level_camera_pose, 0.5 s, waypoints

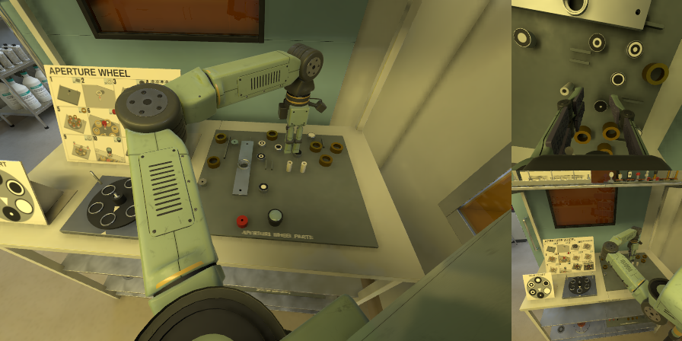R 112 436 520, -1 100 -1, -9 1 100, 43. Base. Camera 1310, 0 74 67, 100 0 0
R528609380499600499491501600043 B500500500

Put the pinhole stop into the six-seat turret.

R536610383500600500493500600043
